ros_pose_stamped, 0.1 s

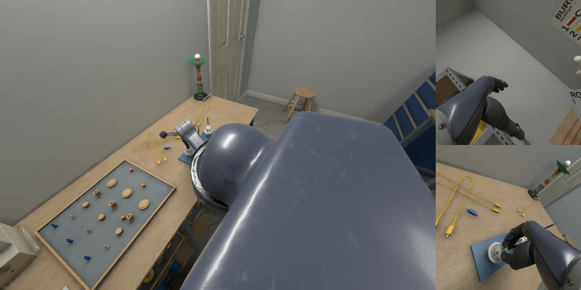R 415 -574 104, -1 1 -100, 50 -87 -1, 10, tips 15 33 124, 24 58 125, 7 60 126, -10 42 57, -22 41 52. L 398 458 392, 34 71 -62, -45 -46 -77, 96, tips 15 12 123, 21 -106 124, 4 -106 125, -13 -107 122, -28 -104 102. Base. Head -70 46. Camera 59 -76 721, 24 -65 -72, -94 -34 0
right_pose: {position: {x: 0.4148, y: -0.5744, z: 0.1039}, orientation: {x: -0.966, y: -0.258, z: 0.003, w: 0.003}}
right_gripper: {position: 0.0104}
right_thumb: {thumb_x: 0.0152, thumb_y: 0.0335, thumb_z: 0.1239}
right_index: {index_x: 0.0238, index_y: 0.0576, index_z: 0.1246}
right_middle: {middle_x: 0.0066, middle_y: 0.0602, middle_z: 0.1255}
right_ring: {ring_x: -0.0098, ring_y: 0.0416, ring_z: 0.0574}
right_little: {little_x: -0.0220, little_y: 0.0410, little_z: 0.0522}
left_pose: {position: {x: 0.3977, y: 0.4575, z: 0.3924}, orientation: {x: -0.852, y: 0.291, z: -0.049, w: 0.432}}
left_gripper: {position: 0.0960}
left_thumb: {thumb_x: 0.0150, thumb_y: 0.0120, thumb_z: 0.1231}
left_index: {index_x: 0.0211, index_y: -0.1057, index_z: 0.1242}
left_middle: {middle_x: 0.0040, middle_y: -0.1062, middle_z: 0.1253}
left_ring: {ring_x: -0.0125, ring_y: -0.1069, ring_z: 0.1215}
left_little: {little_x: -0.0281, little_y: -0.1044, little_z: 0.1022}
base: {forward: 0.0000, left: 0.0000, turn_left: 0.000}
head: {pan: -1.223, tilt: 0.805}

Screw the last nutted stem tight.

right_pose: {position: {x: 0.4139, y: -0.5758, z: 0.1035}, orientation: {x: -0.881, y: -0.474, z: 0.002, w: 0.004}}
right_gripper: {position: 0.0119}
right_thumb: {thumb_x: 0.0153, thumb_y: 0.0335, thumb_z: 0.1239}
right_index: {index_x: 0.0238, index_y: 0.0600, index_z: 0.1251}
right_middle: {middle_x: 0.0066, middle_y: 0.0615, middle_z: 0.1255}
right_ring: {ring_x: -0.0098, ring_y: 0.0402, ring_z: 0.0628}
right_little: {little_x: -0.0215, little_y: 0.0406, little_z: 0.0551}
left_pose: {position: {x: 0.3977, y: 0.4573, z: 0.3926}, orientation: {x: -0.852, y: 0.292, z: -0.049, w: 0.432}}
